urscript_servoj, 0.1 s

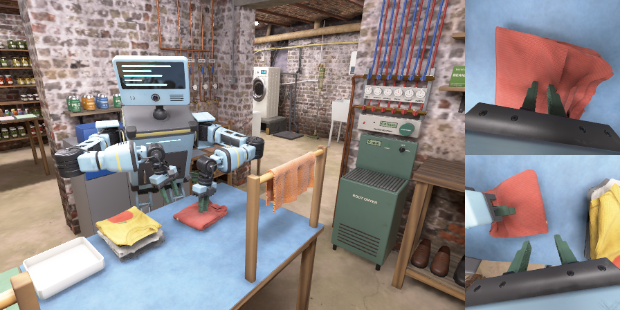R joints 119 29 -87 112 92 -80 55, 443 -38 941, 3 23 -97, 48 -86 -19, 47. L joints 110 35 -90 112 81 -80 -74, 462 96 857, 5 -13 -99, -46 88 -14, 20. Torso joints 387. Base. Camera 1490 -246 1478, -86 41 -32, 43 90 1
servoj([2.0825, 0.5055, -1.5104, 1.9619, 1.6101, -1.3967, 0.9653]) # right
rq_move(145) # right
servoj([1.9273, 0.6054, -1.5740, 1.9567, 1.4092, -1.3976, -1.2994]) # left
rq_move(210) # left
set_torso([0.387])
set_base([0.000, 0.000, 0.0000])

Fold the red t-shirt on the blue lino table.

servoj([2.0883, 0.5041, -1.5076, 1.9622, 1.6137, -1.4011, 0.9682]) # right
servoj([1.9295, 0.6914, -1.5885, 2.0381, 1.4015, -1.3843, -1.3021]) # left
set_torso([0.385])
set_base([0.000, 0.000, 0.0002])
